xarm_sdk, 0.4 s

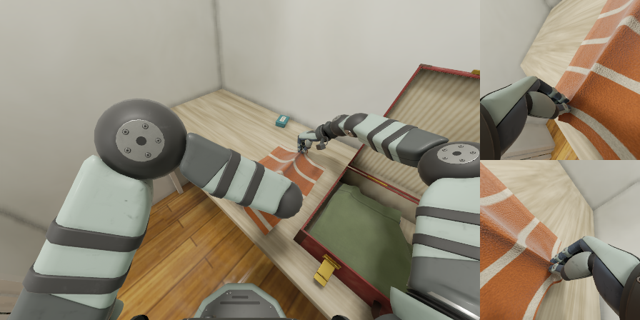R 654 -268 51, 0 2 -100, 81 59 1, 0, tips 12 31 105, 18 43 106, 2 42 105, -10 38 102. L 423 -23 51, 1 0 -100, -87 -49 -1, 0, tips 12 -32 105, 17 -44 106, 4 -44 106, -11 -38 102. Base. Head 0 46. Camera 136 -2 526, 69 0 -72, 0 -100 0
right.set_servo_cartesian([653.5, -268.4, 50.9, 179.6, -0.9, 125.9])
right.set_gripper_position(0)
right.move_thumb(12.3, 31.0, 104.7)
right.move_index(18.1, 42.6, 105.6)
right.move_middle(2.4, 41.5, 105.0)
right.move_ring(-10.3, 38.0, 102.1)
left.set_servo_cartesian([422.5, -22.5, 51.5, -179.6, 0.0, -60.4])
left.set_gripper_position(0)
left.move_thumb(12.3, -32.3, 104.9)
left.move_index(17.4, -43.5, 105.9)
left.move_middle(3.9, -44.1, 105.5)
left.move_ring(-10.6, -38.1, 102.1)
base.move(0.0, 0.0, 0.0)
head.move(0.1, 45.8)

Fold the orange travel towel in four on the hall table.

right.set_servo_cartesian([653.9, -267.2, 91.7, 179.6, -0.8, 125.9])
right.move_thumb(18.3, 70.6, 79.7)
right.move_index(15.0, 18.5, 91.3)
right.move_middle(4.0, 29.4, 97.9)
left.set_servo_cartesian([422.7, -21.7, 91.6, -179.6, 0.1, -60.4])
left.move_thumb(19.1, -72.3, 79.4)
left.move_index(15.6, -19.2, 92.6)
left.move_middle(4.0, -32.0, 98.1)
left.move_ring(-10.5, -37.9, 102.0)
base.move(0.1, 0.1, 0.0)
